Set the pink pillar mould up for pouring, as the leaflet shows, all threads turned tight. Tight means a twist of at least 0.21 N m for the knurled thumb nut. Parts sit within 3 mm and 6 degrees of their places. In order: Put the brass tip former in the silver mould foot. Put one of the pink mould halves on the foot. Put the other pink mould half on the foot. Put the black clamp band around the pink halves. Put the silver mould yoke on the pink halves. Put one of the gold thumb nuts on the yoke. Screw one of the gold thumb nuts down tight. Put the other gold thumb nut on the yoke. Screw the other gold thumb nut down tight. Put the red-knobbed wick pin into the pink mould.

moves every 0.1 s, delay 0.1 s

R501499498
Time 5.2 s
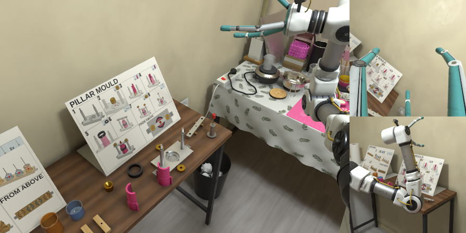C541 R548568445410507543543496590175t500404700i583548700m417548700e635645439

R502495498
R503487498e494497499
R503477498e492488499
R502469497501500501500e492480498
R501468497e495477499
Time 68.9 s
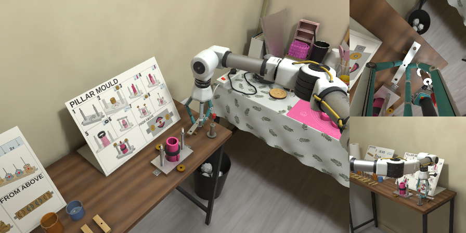C541 R531685459500600500585500448009t500476699i504503699m496503699e609606414

R493437485500502500500
R489439478500503499500
R483447468499504499500
R476457459499505499500
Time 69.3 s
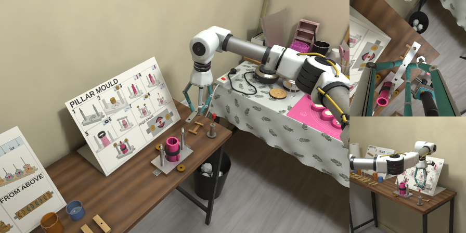C541 R527665453500600500584500446009t500476699i504503699m496503699e608600414

R472472451499507499500
R469484446499507499500
R468494445499507499500
R468499445499507499500
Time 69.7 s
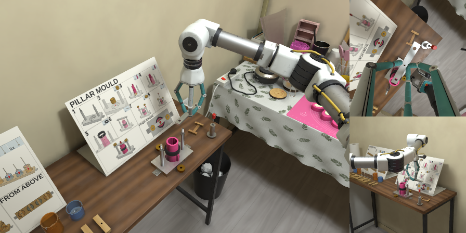C541 R517658436501600499579499439009t500476699i504503699m496503699e601600414

R470503448499507499500
R473506451499507499500
R479509462499505499500e481504497
R486511474499503499500
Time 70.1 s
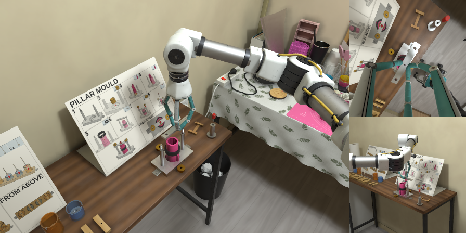C541 R507660419502600498574497433009t500476699i504503699m496503699e593602413

R494507486
R498504493
hold
hold
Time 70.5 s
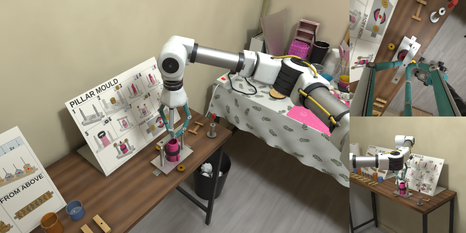C541 R505662416503600498573496432009t500476699i504503699m496503699e591602413

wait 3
R499499499501501500500
hold
R498500498502501500500
R499501498
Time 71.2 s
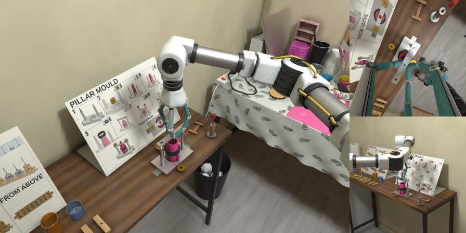C541 R505662416503600498573497432009t500476699i504503699m496503699e591602413

R500503498
R501504499
R501506499
R501508499
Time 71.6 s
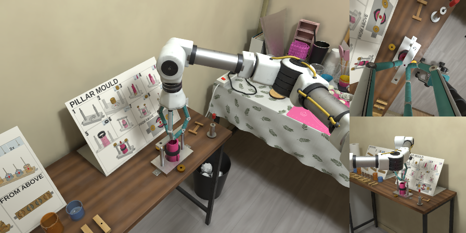C541 R504664416503600499573497431009t500476699i504503699m497503699e591602413

R500510499
R500509498
R501508498
R501506498
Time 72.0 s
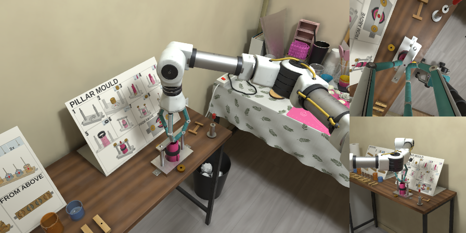C541 R504667416503600499573497431009t500476699i504503699m497503699e591604413

R500504498
hold
R500500499
hold
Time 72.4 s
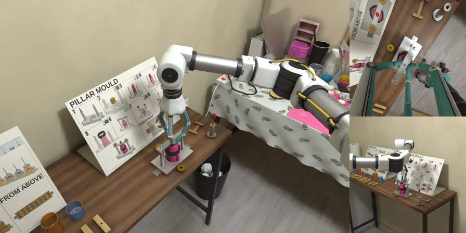C541 R504669416503600499573497431009t500476699i504503699m497503699e591604413

hold
hold
Rt500492500i506502501m494502501
Rt500490500
Rt500490500
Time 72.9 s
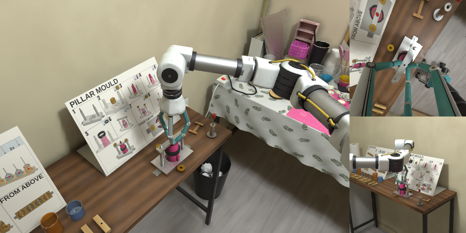C541 R504669416503600499573497431017t500471698i507505699m494505699e591604413

Rt500496500i504501500m495501500
Rt500503500i501501500m498500500
R501499498t500505500m499500500
Rm501500500
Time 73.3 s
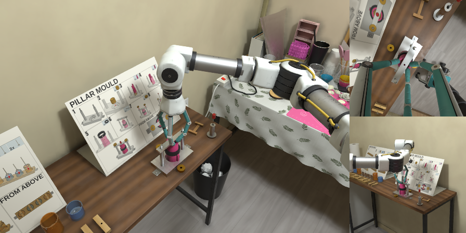C541 R504669416503600499573497431023t500470698i510506700m490505699e591604413

Rt500502500
Ri500499500m501500500
Rm501500500
hold
Rm501500500
Rm501501501
R500497499t500505501i511507500m487507500
R500488499500498501500t500501501i514509500m481511500
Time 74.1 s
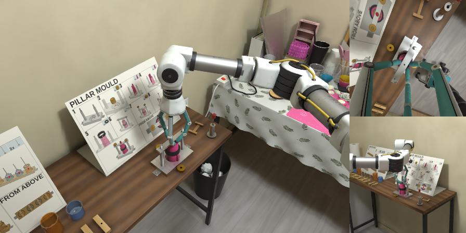C541 R504669416503600499573497431021t500472698i510505700m491505700e591604413

R499478499502494502500m483510499
R498475501505484505500i505503500m495503500
R496478503508473508500
R494486506511462509500m503498500
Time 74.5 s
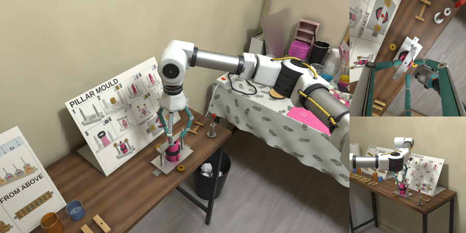C541 R504663417499600503580502440044t500473699i524514700m474515699e593602413

R492491508514454508500
R490495509515449505500m501499500
R489498510514447501500
R488501512512447497500
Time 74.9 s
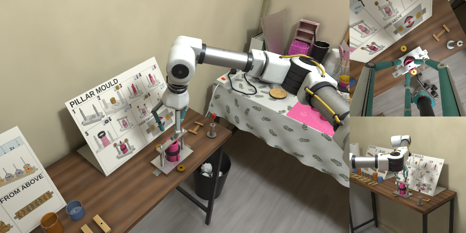C541 R500661421486598514598515491042t500473699i524514700m476514699e598601414

R488503512510446494500
R487505513507446491500e488497499
R487508513505446489500
R485513514501447487500
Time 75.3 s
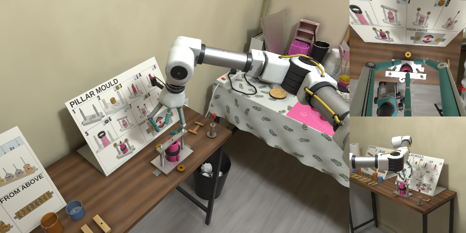C541 R495662426485598515585505553042t500473699i524514700m476514699e594600414

R485519513497449486500
R487528512495454486500
R489536510494461488500
R493539506495472492500
